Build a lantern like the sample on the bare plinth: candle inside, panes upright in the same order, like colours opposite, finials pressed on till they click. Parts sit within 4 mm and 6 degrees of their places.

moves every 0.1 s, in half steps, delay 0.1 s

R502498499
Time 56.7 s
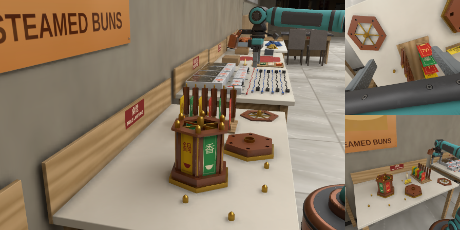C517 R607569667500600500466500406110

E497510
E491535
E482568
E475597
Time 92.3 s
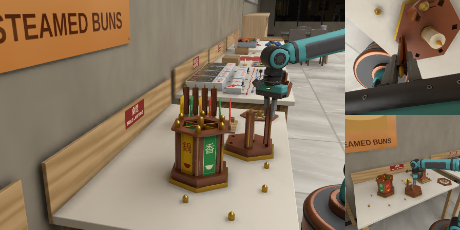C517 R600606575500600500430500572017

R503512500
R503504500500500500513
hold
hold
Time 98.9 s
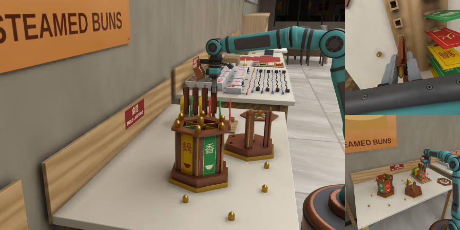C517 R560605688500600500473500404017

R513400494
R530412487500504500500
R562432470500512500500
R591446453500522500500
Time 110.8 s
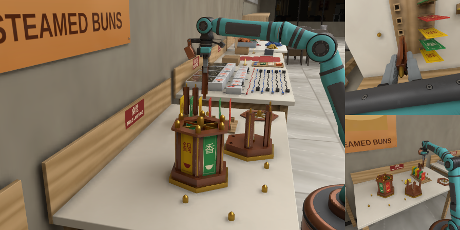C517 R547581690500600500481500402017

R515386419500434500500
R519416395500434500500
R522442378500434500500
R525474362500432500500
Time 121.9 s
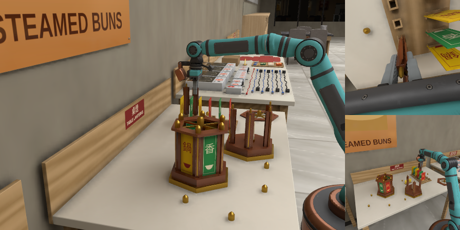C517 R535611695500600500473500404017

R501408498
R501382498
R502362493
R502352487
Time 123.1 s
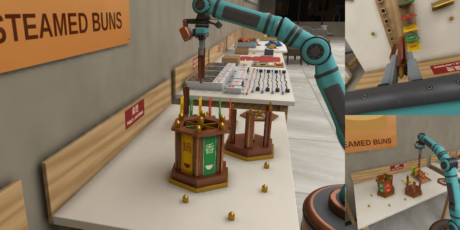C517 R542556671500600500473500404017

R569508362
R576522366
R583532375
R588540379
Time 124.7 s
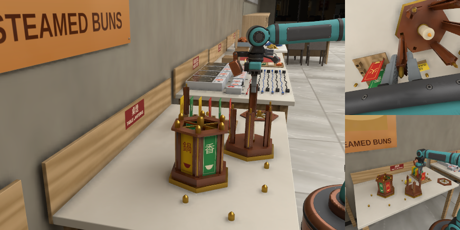C517 R592589610500600500473500404017

hold
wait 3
R502498501
R503498503
hold
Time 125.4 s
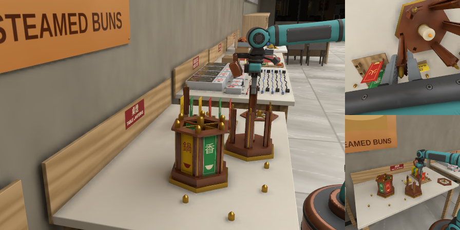C517 R592590610500600500473500404017

hold
hold
R502510499
R502524499500502500500
R502538499
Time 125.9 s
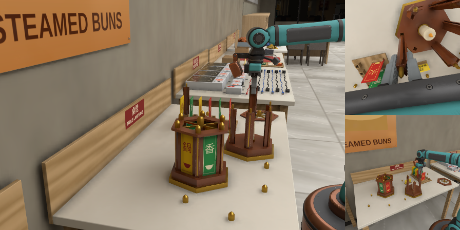C517 R592590610500600500473500404017

R502544499
R502540499
R502536499
R502526499
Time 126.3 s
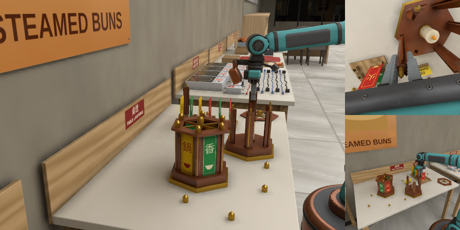C517 R592597610500600500472500404017

R502522499
R502518501
R502514501
R502508501
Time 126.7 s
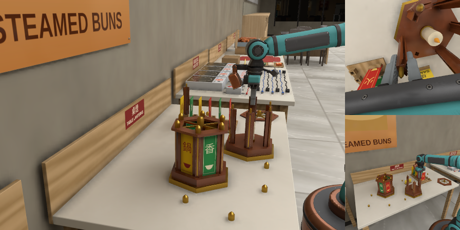C517 R592603610500600500472500404017

hold
R502500499
hold
hold
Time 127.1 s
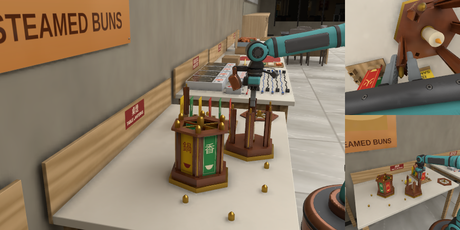C517 R592604610500600500472500404017

hold
R502510499
R502520499
R502526499
R502520501
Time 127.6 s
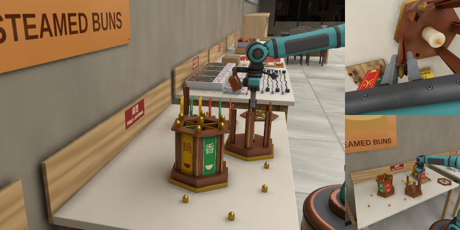C517 R592606610500600500472500404017

R502512501
R502504499500500500513
R502500499
hold
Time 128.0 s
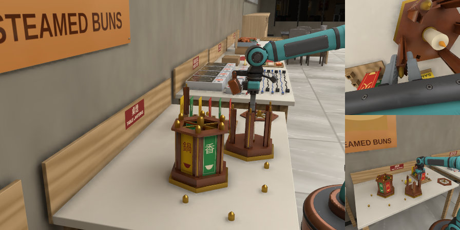C517 R592609610500600500472500404018

hold
R502494499
R502472499
R502444499
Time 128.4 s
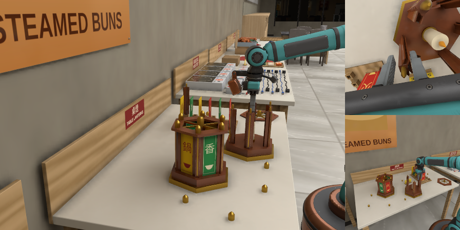C517 R592609610500600500472500404030

R502420501
R499412504
R486426523
R465446546500500500508
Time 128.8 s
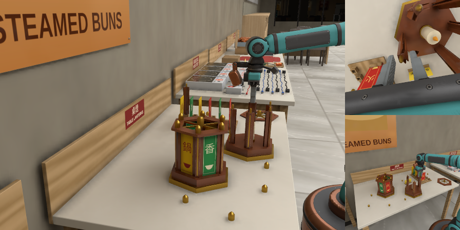C517 R592598610500600500472500404030

R441466578
R423476602
R411482618
R407486625
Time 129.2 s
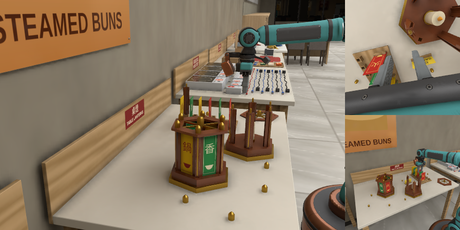C517 R583590621500600500472500404038

R404490628
R403492631
R403494631
R403494631502498501500
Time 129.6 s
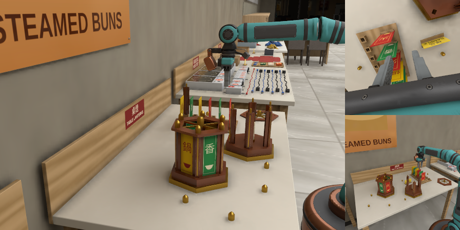C517 R566588644500600499472500404038

R402496629
R402496628
R401498628500498500500
R403500627
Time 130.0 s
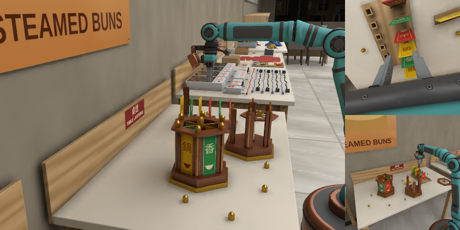C517 R548587666500600500473500404038

R409504621
R416508610
R430512592
R443518572
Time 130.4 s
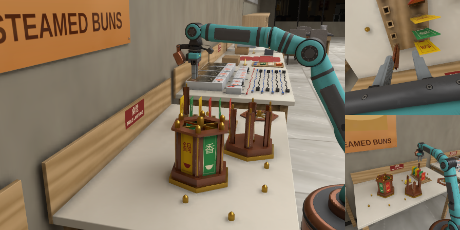C517 R532588688500600499473499404038

R467526544
R483530521
R495522505
hold
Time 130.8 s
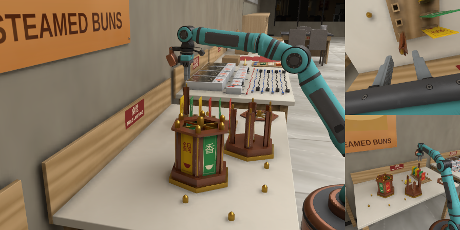C517 R524593699500600499473500404038

hold
R501498498
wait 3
R501496496
hold
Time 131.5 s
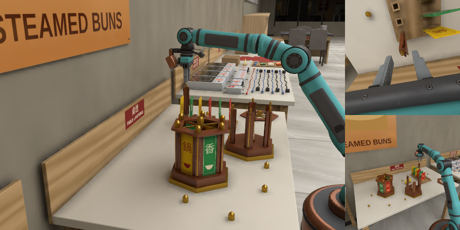C517 R524595699500600500473500404038

hold
hold
R501512498
R501528498
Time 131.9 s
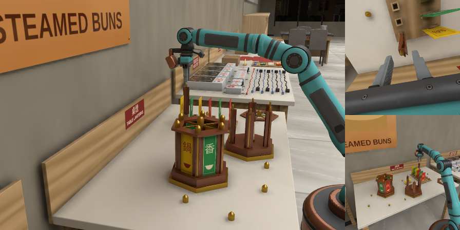C517 R524594698500600500473500404038

R499546498
R501556498
R499558498
R501552498
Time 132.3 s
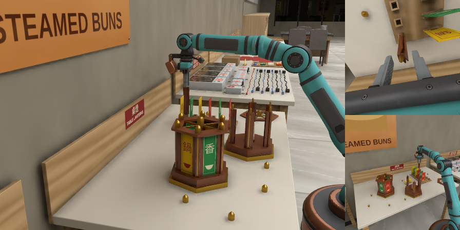C517 R523603698500600500473500404038

R501540498
R502528499
R502516499
hold
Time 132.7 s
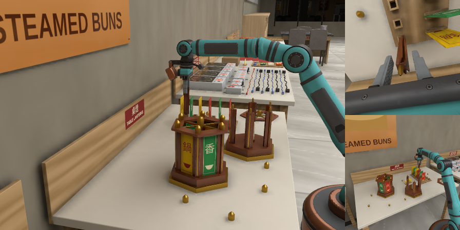C517 R523610698500600500473500404038

hold
hold
R501498498500502500462
hold
hold
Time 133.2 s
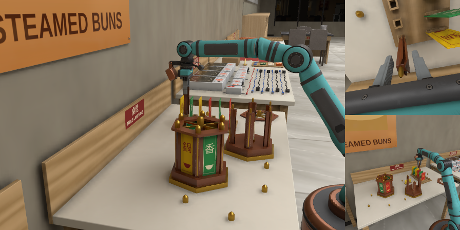C517 R523611698500600500473500404037

hold
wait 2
R501472498
R501444498
R502404499
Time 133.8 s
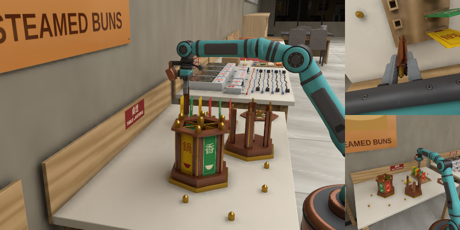C517 R523610698500600500473500404017

R503378497500498500500
R505358495500494500500
R507350488500488500500
R514346474500480500500
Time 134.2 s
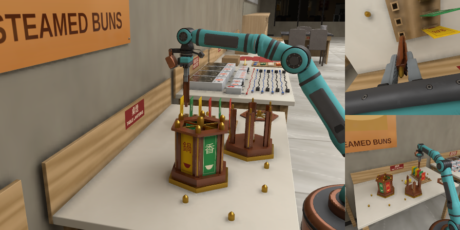C517 R523591698500600500474500404017

R523352459500472500500
R533368437500466500500
R545386419500466500500
R554410397500466500500
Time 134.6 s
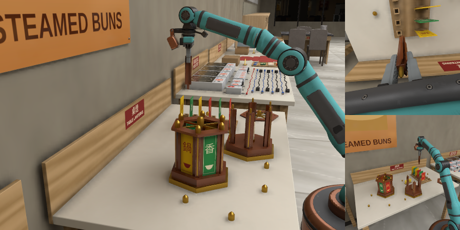C517 R525569694500600500486500401017

R563436380500464500500
R570464367500464500500
R572484361500464500500
R572504361500464500500
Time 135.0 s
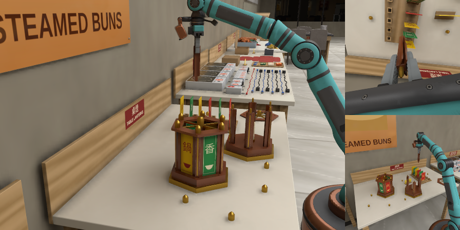C517 R536554673500600500510500401017

R572516362500464500500
R573528362498464500500
R573534364498464499500
R572540366497464501500
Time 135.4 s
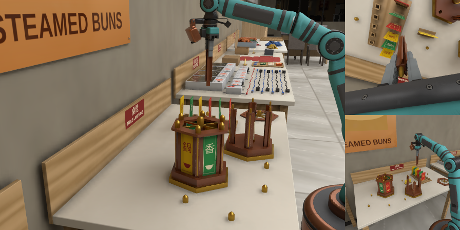C517 R547556651500600501529501404017

R572546369499464502500
R571554372499464502500
R566564377500464500500
R558576390498466499500
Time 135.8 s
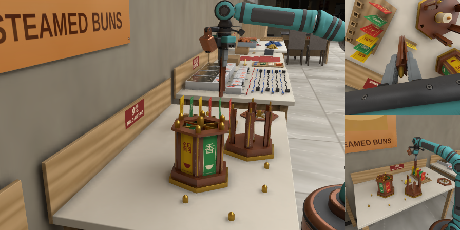C517 R561565625500600501552501415017

R550586406498470499500
R537586432497478500500
R526582457497486500500
R514566478
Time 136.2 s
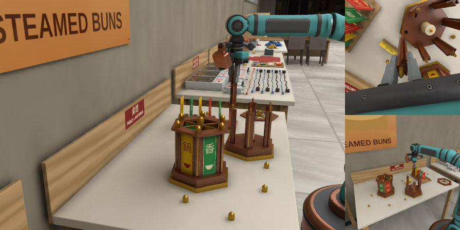C517 R570579607500600501567500426017

R508550491500496500500
R504526498
R503510500
hold
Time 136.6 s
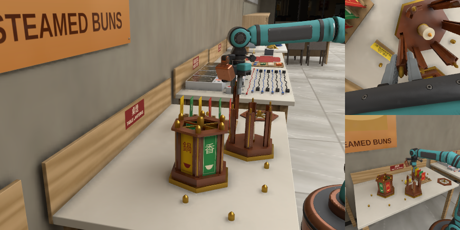C517 R572590605500600500570500428017

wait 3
R503498503
hold
R503498503
hold
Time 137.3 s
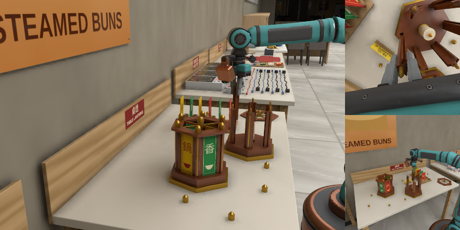C517 R572590605500600500570500428017

hold
R501508501500502500500
R501522501
R501536501
R503544500
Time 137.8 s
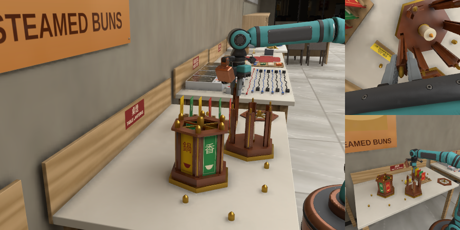C517 R572592605500600500569500428017

R503542500
R503534500
R503526500
R503520500
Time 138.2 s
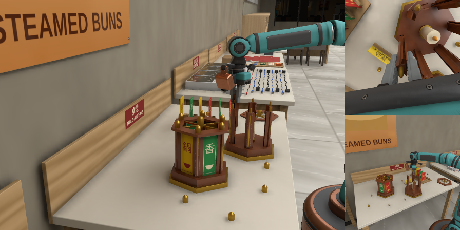C517 R572599605500600500569500428017

R503518500
R501516501
R501510501
hold
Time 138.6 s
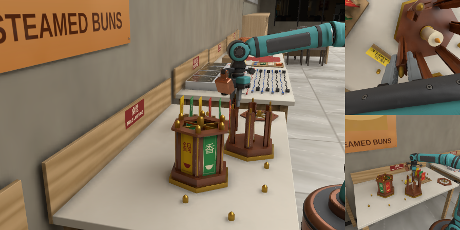C517 R572603605500600500569500428017

hold
hold
R503508500
R503520500
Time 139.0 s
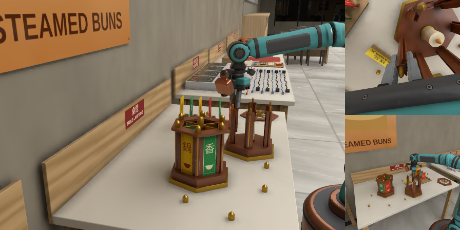C517 R572604605500600500569500428017

R503526500
R501522501
R501512501
R503504500500500500513
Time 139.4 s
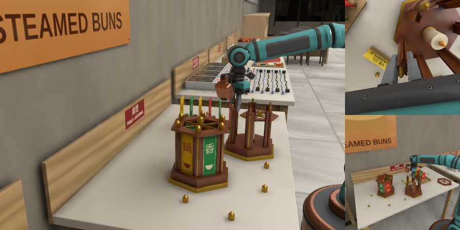C517 R572609605500600500569500428017

hold
hold
hold
R501492501
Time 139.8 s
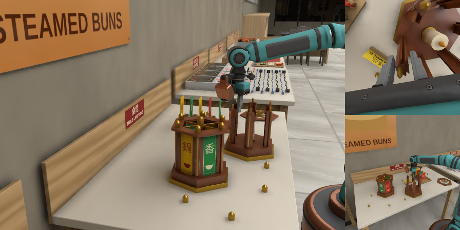C517 R572609605500600500569500428030

R501472501
R501444501
R501418501
R503404506
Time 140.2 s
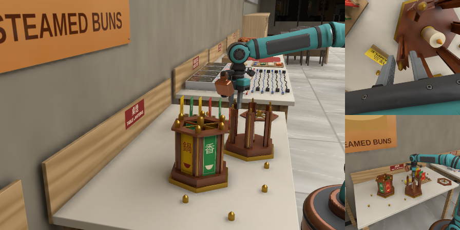C517 R572605605500600500569500428030

R505412524500494500500
R507432548500486500493
R508462583500474500500
R513490613500464500500
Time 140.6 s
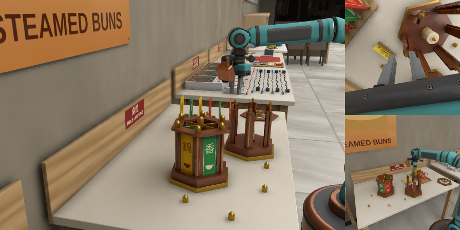C517 R572590608500600500572500430026

R514512638500458500500
R516528648500456500500
R515538648500456500500
R515546638500456500500
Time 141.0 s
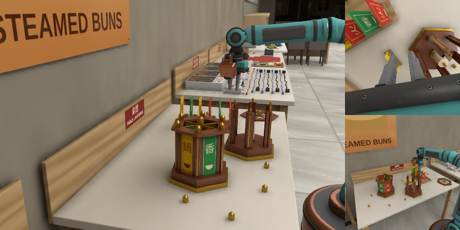C517 R574591630500600500586500449023

R513550614502464499500
R509552587503472501500
R506548553503482501500
R504542526
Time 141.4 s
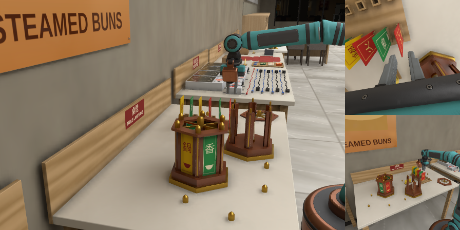C517 R576600651500600499595500470023

R504528507
hold
hold
hold
